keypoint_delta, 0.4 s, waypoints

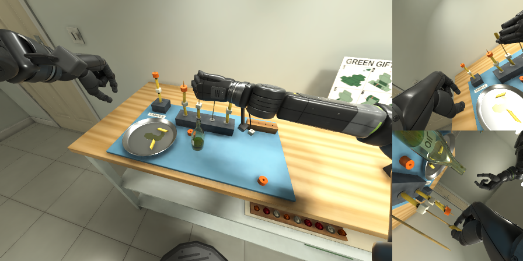R 20 196 439, -26 6 96, -97 2 -26, 1, tips 15 36 124, 16 59 126, 6 44 73, -10 40 64, -22 39 58. L -231 184 331, 1 94 34, -14 34 -93, 10, tips 15 -29 125, 15 -64 126, 6 -44 74, -10 -40 66, -22 -39 59. Base. Head -8 35. Camera 409, 2 70 72, 100 -2 0

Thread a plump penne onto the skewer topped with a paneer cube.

R500552500496499498505499501t500501500i500498499m500500500r500500500l500500500 L499500499500502497502499505t500500500i500500500m501500499r500500499l500500499 B500500500
